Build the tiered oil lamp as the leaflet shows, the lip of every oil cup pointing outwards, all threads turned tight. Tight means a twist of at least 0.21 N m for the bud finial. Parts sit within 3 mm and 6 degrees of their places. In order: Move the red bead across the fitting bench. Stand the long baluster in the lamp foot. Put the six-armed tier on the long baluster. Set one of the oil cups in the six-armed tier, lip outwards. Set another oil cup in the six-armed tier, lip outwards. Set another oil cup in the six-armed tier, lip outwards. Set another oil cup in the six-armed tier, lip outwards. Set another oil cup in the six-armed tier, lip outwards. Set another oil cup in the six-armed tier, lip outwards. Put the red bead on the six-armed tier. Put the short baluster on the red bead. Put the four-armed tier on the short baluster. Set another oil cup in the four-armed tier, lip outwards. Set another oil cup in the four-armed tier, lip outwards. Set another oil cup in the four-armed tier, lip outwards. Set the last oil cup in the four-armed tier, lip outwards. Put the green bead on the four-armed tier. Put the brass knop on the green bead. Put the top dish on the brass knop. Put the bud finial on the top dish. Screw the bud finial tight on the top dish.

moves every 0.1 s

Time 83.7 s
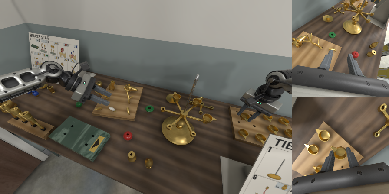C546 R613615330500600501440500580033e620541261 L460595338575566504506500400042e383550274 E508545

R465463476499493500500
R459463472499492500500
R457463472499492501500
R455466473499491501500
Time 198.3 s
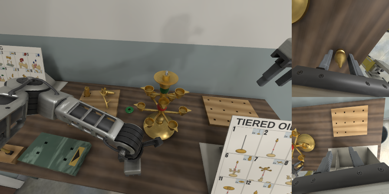C546 R593559321500599517600500502048e625515247 L490629284500600500508500400032e423557305 E508545

L500500500500500500460
L500500500500500500490
L500492500500500500490
L500477500500500500490
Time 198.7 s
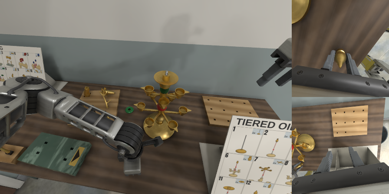C546 R593559321500599517600500502048e625515247 L490627284500600500508500400031e423556305 E508545

L500461500500498501500
L500452499500494503500
L500445499499491504500e507471509
L500439499499489505500e510465510
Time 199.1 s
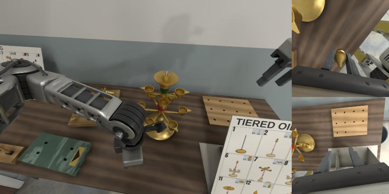C546 R593559321500599517600500502048e625515247 L490605284496600499518500402031e424547308 E508545

L501436500499486505500
L503435502498484505500
L508436507498480504500
L514439514499476503500e514461502
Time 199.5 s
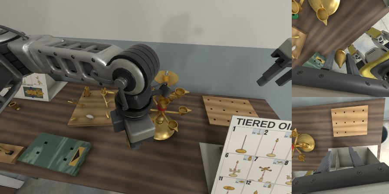C546 R593559321500599517600500502048e625515247 L492577286491599495544500410031e428531311 E508545

L520443521499472502500e513451498
L526448527500467500500e514455496
L530453533501466499500
L533459539502468498500
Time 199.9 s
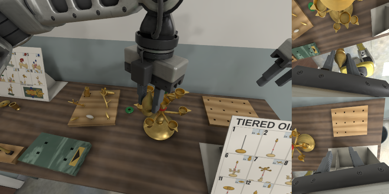C546 R593559321500599517600500502048e625515247 L504555299494599491581500441031e435514310 E508545

L534466545504473498500
L532474549506482498500e527477494
L527484548506492497500e524481494
L520493542506501497500e520493497
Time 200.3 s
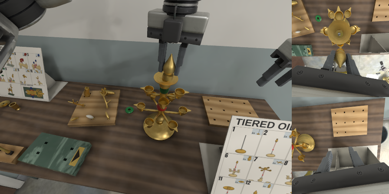C546 R593559321500599517600500502048e625515247 L516546319499600497592500460031e446505308 E508545

L512499529505504498500e513500499
L505501514
hold
hold
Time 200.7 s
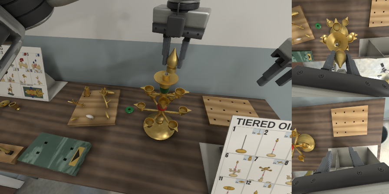C546 R593559321500599517600500502048e625515247 L518545324500600500591500458031e450504308 E508545

hold
hold
L499500502500484500500
L498501504500466500500
L497501506500454500500
